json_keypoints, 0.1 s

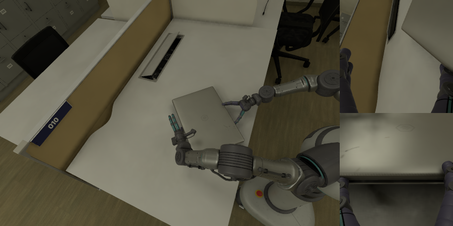R 358 210 840, 6 95 -30, 100 -4 7, 83, tips 0 -54 94, 8 50 97, -8 53 95. L 391 448 879, 97 -16 -16, -21 -29 -94, 83, tips 0 51 96, 8 -49 97, -8 -50 97. Camera -19 525 1577, 56 -8 -83, -35 -93 -15
{"right": {"points": [351.1, 95.7, 875.9, 306.9, 212.2, 836.8, 409.7, 208.0, 844.1], "thumb": [0.0, -54.4, 93.8], "index": [7.6, 49.5, 96.7], "middle": [-7.6, 52.9, 95.1]}, "left": {"points": [273.9, 467.3, 898.5, 379.9, 432.8, 830.5, 401.3, 462.3, 927.0], "thumb": [0.0, 50.9, 95.7], "index": [7.6, -49.3, 96.7], "middle": [-7.6, -49.5, 96.6]}}

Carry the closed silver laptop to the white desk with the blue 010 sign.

{"right": {"points": [349.8, 99.2, 878.1, 308.8, 216.2, 839.5, 407.7, 211.2, 847.2], "thumb": [0.0, -32.0, 100.7], "index": [7.6, 49.0, 96.9], "middle": [-7.6, 42.8, 99.2]}, "left": {"points": [274.8, 462.6, 902.0, 380.4, 425.3, 834.8, 402.2, 457.9, 930.2], "thumb": [0.0, 47.5, 96.6], "middle": [-7.6, -49.4, 96.7]}}
